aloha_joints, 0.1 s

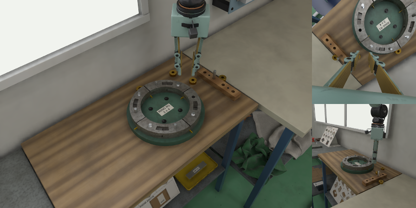R joints 93 41 107 1 32 42, -9 -751 926, 1 -1 -100, 69 -72 2, 36. Torso joints 150. Base. Camera 554 -224 1585, -41 -53 -74, -76 65 -5
[1.628, 0.716, 1.865, 0.022, 0.550, 0.733, 0.21, 0.150, 0.000, 0.000, 0.000]

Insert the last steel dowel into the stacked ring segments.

[1.698, 0.698, 1.913, 0.002, 0.531, 0.682, 0.21, 0.150, 0.000, 0.000, 0.000]
